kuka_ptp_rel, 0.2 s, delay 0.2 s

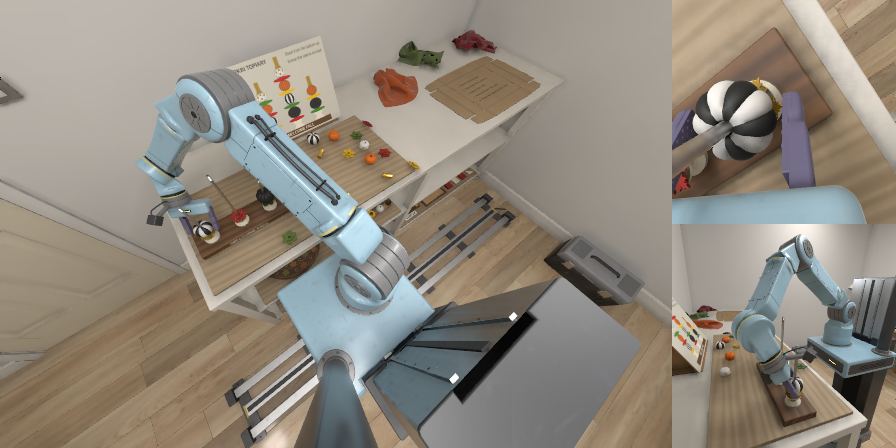R joints -15 54 24 85 -11 73 31, 484 328 95, -49 23 -84, 42 91 0, 65. Torso joints 554. Camera -8 148 702, 37 -27 -89, -58 -81 0

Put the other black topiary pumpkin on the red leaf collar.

PTP_REL {A1 0.70, A2 -0.76, A3 -0.14, A4 -1.79, A5 -1.25, A6 3.41, A7 -1.31}
